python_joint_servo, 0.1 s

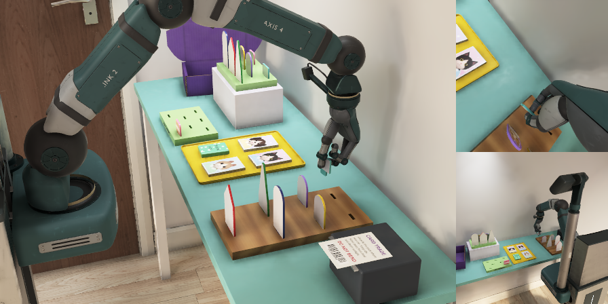R joints 5 36 82 62 -14, 582 -44 87, -59 -9 -80, 79 12 -60, 0, tips 15 46 120, 18 59 108, 6 43 74. Torso joints 478. Base. Camera 86 -1108 714, 24 86 -45, 96 -28 -4
arm.servo_j([0.095, 0.623, 1.435, 1.079, -0.248])
arm.gripper.move(0.000)
arm.move_thumb(0.015, 0.046, 0.120)
arm.move_index(0.018, 0.059, 0.108)
arm.move_middle(0.006, 0.043, 0.074)
torso.move(0.478)
base.move(0.000, 0.000, 0.000)

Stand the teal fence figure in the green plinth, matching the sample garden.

arm.servo_j([-0.006, 0.559, 1.533, 1.046, -0.417])
arm.move_thumb(0.017, 0.053, 0.117)
arm.move_index(0.018, 0.057, 0.108)
